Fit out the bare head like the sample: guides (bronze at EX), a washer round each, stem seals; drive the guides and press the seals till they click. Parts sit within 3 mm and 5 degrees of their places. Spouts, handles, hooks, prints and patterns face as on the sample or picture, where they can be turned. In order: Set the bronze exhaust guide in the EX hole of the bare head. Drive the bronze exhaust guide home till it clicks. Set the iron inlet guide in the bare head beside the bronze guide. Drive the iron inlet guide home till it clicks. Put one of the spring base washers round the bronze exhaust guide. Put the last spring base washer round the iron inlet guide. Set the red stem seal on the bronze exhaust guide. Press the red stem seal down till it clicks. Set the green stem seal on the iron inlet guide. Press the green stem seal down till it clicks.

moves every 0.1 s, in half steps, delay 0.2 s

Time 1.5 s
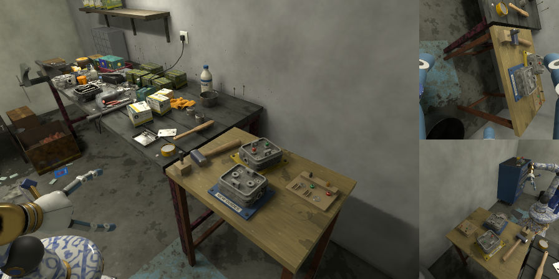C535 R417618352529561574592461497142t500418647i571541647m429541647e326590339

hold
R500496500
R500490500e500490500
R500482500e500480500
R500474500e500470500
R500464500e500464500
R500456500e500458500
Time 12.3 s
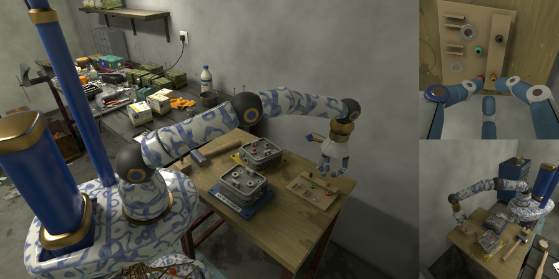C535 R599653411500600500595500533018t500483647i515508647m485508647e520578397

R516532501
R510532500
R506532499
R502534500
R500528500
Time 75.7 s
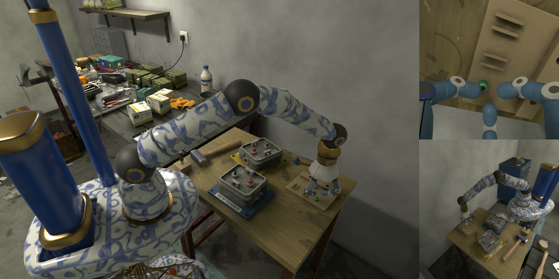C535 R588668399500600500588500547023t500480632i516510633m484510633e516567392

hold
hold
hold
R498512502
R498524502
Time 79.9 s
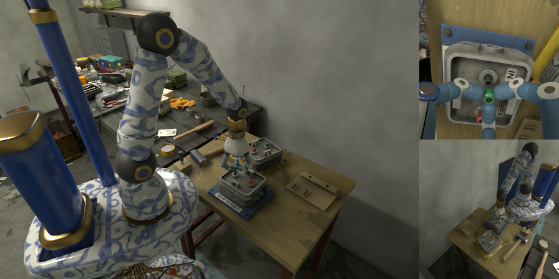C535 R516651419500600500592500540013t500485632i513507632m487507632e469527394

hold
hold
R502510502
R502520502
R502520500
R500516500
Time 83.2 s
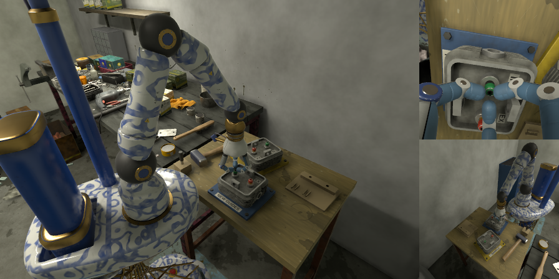C535 R516654419500600500592500540012t500487633i512507633m488507633e470528395

Rt500504500i495498500m505498500
Rt500505500i495498500m505498500
Rt500505500i495498500m505498500
Rt500502499i497498498m503498498
Rt500503498i496497497m505497497
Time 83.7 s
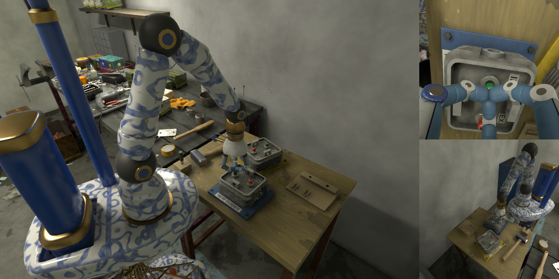C535 R516654419500600500592500540000t500492633i507504634m493504634e470528395

R500502500t500504497i495497496m505497496
R500504500
R500510500
R500518500
R500522500
R500528500i495497498
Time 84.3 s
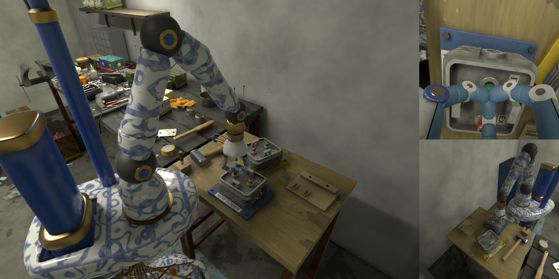C535 R516655419500600500592500540000t500493633i507504633m493504633e470528396

Rt500504499i493496497m508496497
R500524498t500506498i491495496m510495496
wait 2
R500504498t500503499i493496497m507497497
R498482498500500500500t500493501i503502500m498502500
R498456498503500495500t500482502i513508500m486508500
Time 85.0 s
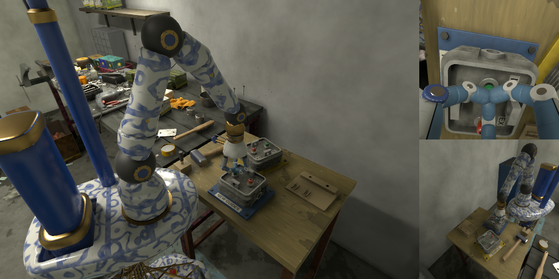C535 R516655419501600500592499540000t500494631i507504631m493503631e471529396

R498432498506500491500t500480501i517510500m483511500
R498426498509500484500t500484501m485509501
R498428498513500479500
R498434498514500477500
R498444498514500477500
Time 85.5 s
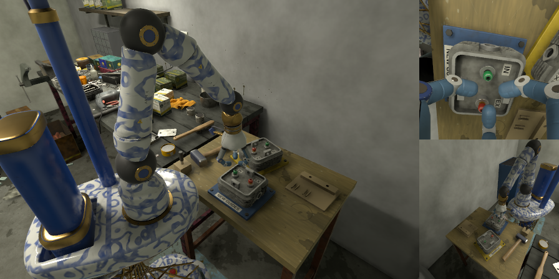C535 R516643419507600504591492540033t500474633i521512632m479512632e460524388

R498458498514500477500
R498472498513500479500
R500486500
R502496502501500496500
hold
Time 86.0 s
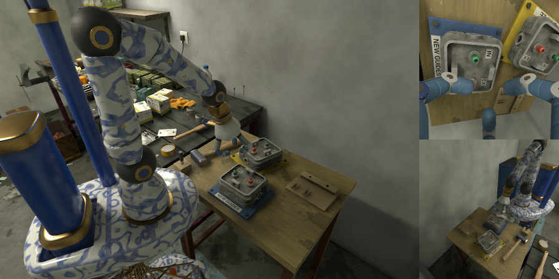C535 R516630419528595516587468537040t500471633i524514633m476514633e442522375

hold
hold
hold
hold
hold
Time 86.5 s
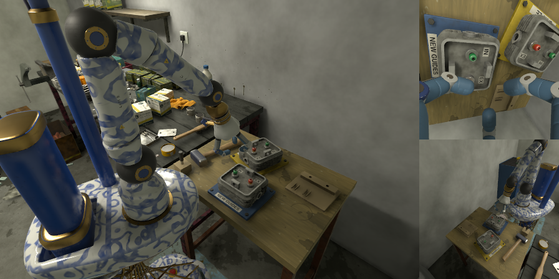C535 R516629419530594517586466537040t500471633i524514633m476514633e441522375

hold
hold
hold
hold
hold
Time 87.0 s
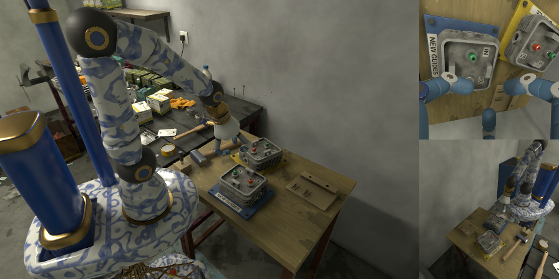C535 R516629419530594517586466537040t500471633i524514633m476514633e441522375

hold
hold
hold
hold
hold
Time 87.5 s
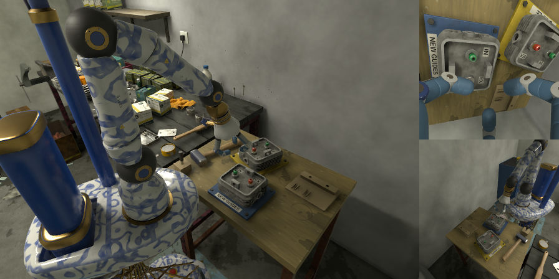C535 R516629419530594517586466537040t500471633i524514633m476514633e441522375

done
